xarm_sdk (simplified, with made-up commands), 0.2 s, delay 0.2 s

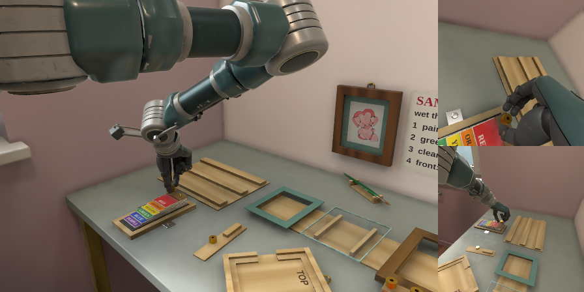R 484 -293 57, -1 1 -100, 96 -28 -1, 21, tips 15 29 124, 24 64 126, 6 65 126, -10 40 66, -21 39 59. Base. Camera -308 -279 449, 92 -17 -35, -19 -98 -4
arm.set_servo_cartesian([483.7, -292.8, 57.3, -179.4, -0.2, 73.9])
arm.set_gripper_position(184)
arm.move_thumb(14.6, 28.9, 124.3)
arm.move_index(23.7, 64.4, 125.5)
arm.move_middle(6.3, 64.9, 125.7)
arm.move_ring(-10.0, 40.0, 66.2)
arm.move_little(-21.1, 39.3, 59.3)
base.move(0.0, 0.0, 0.0)

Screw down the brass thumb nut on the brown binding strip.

arm.set_servo_cartesian([484.9, -294.7, 55.9, -180.3, -0.7, 90.9])
arm.set_gripper_position(74)
arm.move_thumb(14.7, 35.2, 124.3)
arm.move_index(23.7, 58.4, 125.5)
arm.move_middle(6.3, 58.9, 125.7)
arm.move_ring(-10.1, 39.9, 65.7)
arm.move_little(-21.6, 39.1, 59.5)
base.move(-0.1, 0.0, 0.0)
